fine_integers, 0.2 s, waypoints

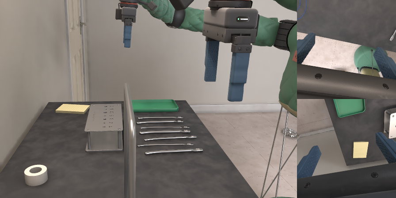R 821 -56 247, 6 -1 -100, 0 100 -1, 103. L 686 564 253, 0 0 -100, 0 -100 0, 110. Camera 863 1027 374, -11 -95 -30, -99 11 2
82052,-5604,24734,-15,30807,-107,10302,68581,56382,25314,31398,17,-25,11000

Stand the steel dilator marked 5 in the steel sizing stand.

79384,-1345,23998,124,30454,-1,9502,68583,56345,25241,31411,9,-19,11000
